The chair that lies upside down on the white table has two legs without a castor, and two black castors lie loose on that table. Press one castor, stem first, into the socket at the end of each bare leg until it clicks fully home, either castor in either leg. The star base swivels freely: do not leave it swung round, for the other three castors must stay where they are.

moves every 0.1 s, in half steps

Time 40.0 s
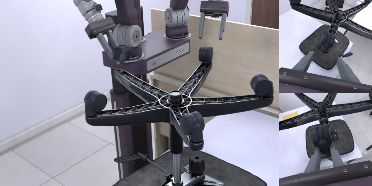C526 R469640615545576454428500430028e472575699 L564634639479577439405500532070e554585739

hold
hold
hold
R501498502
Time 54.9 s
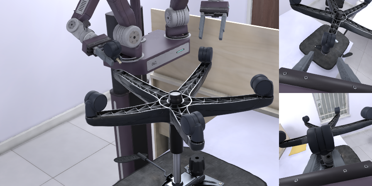C526 R469645614564534432427503432031e460578691 L564634639479577440405500532070e554585739

R501510502
R501508502
R501508502
hold
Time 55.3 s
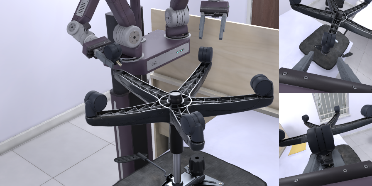C526 R469647614564534431426503432031e459578690 L564634639479577440405500532070e554585739

hold
hold
R501506504
R501514504
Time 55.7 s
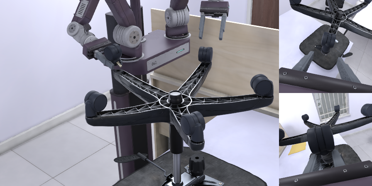C526 R470648614564534432426503432031e459578690 L564634639479577439405500532070e554585739

R501518502
R499520502
R499524502501500502500
R501534502507500504500
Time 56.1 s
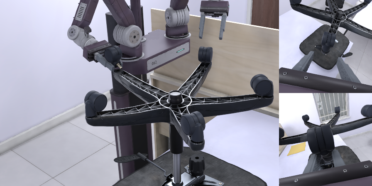C526 R470650614565531430427500432031e456580688 L564634640479577439405500532070e554585739

R499544502513500506500
R498502493500500500500
hold
hold
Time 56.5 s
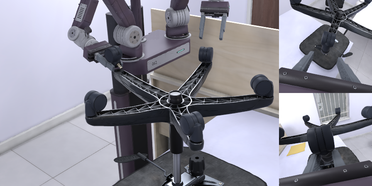C526 R469650613565530430427499432031e456580687 L564634639479577439405500532070e554586739

hold
hold
hold
R503500503
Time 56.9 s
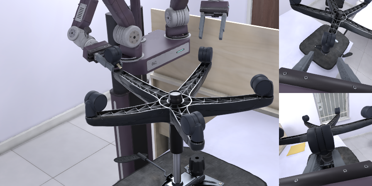C526 R470650614565530430427499432031e456580687 L564634639479577439405500532070e554586739

hold
hold
R500488500
R502478501
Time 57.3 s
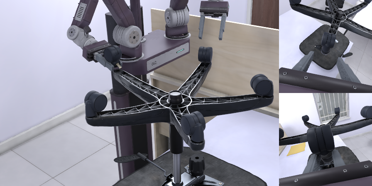C526 R469649613565531430427500432031e456580688 L564634639479577440405500532070e554586739

R503470503500500500500
R503468505
R501472504
R499480502
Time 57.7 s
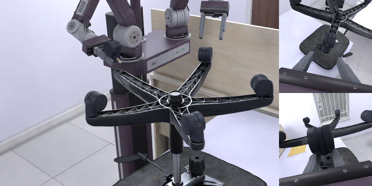C526 R470643613565531430427500432031e460578691 L564634639479577439405500532070e554585739

hold
hold
hold
hold
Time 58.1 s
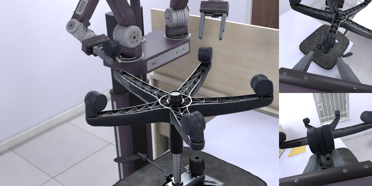C526 R469643613565531430427500432031e460578691 L564634639479577440405500532070e554586739

hold
hold
R503498505501500502500
R503500505505500504500
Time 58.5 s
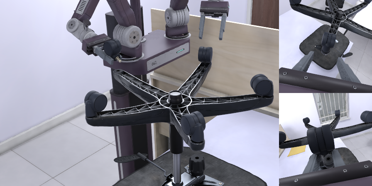C526 R469643613564532430427500432031e461578692 L564634639479577439405500532070e554585739

R503504505
R503510505
R501512502
R499512502
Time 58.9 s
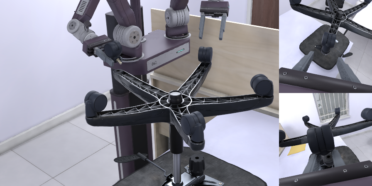C526 R470645614564533431427500432031e460578691 L564634639479577439405500532070e554585739

R501510502
R501506504
R501502504
hold
hold
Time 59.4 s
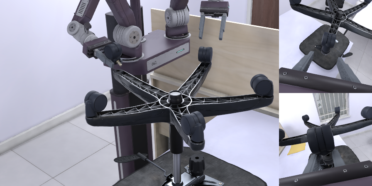C526 R470647614564533431427500432031e459578690 L564634639479577440405500532070e554585739

hold
R501506502
R501516502
R501520502
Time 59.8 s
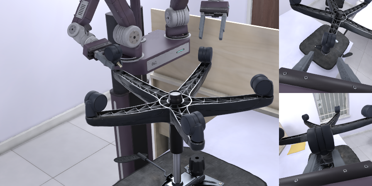C526 R470649614564533431427500432031e458579689 L564634639479577439405500532070e554585739

R501518502
R501520502501500502500
R501530502505500504500
R501540502511500505500
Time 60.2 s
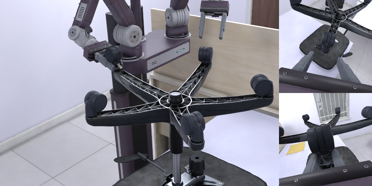C526 R470650614564530430427497432031e456580687 L564634640479577439405500532070e554585739

R500552500517500507500
R496502491502500499500
hold
hold
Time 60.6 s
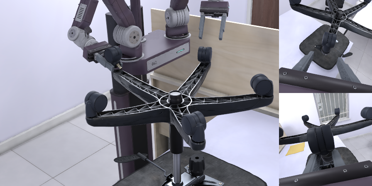C526 R469650613564530430427497432031e456580687 L564634639479577440405500532070e554586739

hold
hold
R507500504
hold
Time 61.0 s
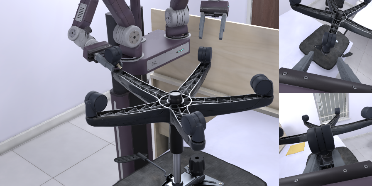C526 R470650613564531430427498432031e456580687 L564634639479577439405500532070e554585739

hold
R500500500
R500494500
R501484502
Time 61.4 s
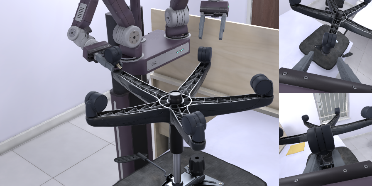C526 R469649613564531430427498432031e456580688 L564634639479577440405500532070e554586739

R503472503
R503464503
R501466504
R501476504
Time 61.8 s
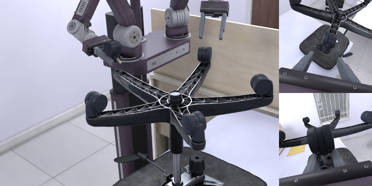C526 R470643613564531430427498432031e460578691 L564634639479577439405500532070e554585739

R499486502498500499500
R500492500
hold
hold
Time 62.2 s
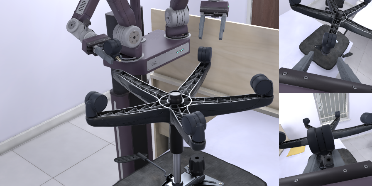C526 R469642613564530430427498432031e461578692 L564634639479577440405500532070e554585739

hold
hold
hold
R499498504505500505500
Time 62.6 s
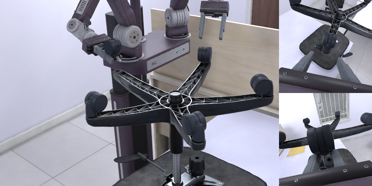C526 R470642613564531430427498432031e461578692 L564634639479577439405500532070e554585739

R499498504511498513500
R501498504517496519500
R501496504520496524500
R499496504522496525500
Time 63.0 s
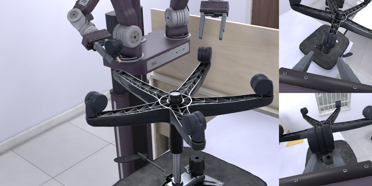C526 R469642613560549437429496430031e466576695 L564634639479577439405500532070e554585739

R499498504522496525500
R499498504522496525500
R497498503522496525500
R499498504520496524500
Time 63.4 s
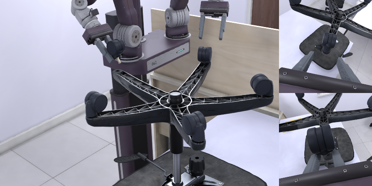C526 R469642613551569449432496427031e470575697 L564634639479577440405500532070e554585739

R499498504520496526500
R501496504520496524500
R499496502522496525500
R499500502522496525500
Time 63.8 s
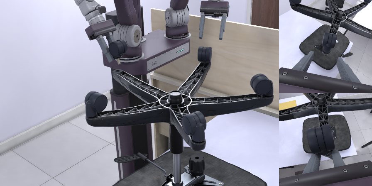C526 R468642614538585462435495424031e471575696 L564634639479577439405500532070e554585739

R499500502520496524500
R499500502520496524500
R500498500520496524500
R502498501519496522500
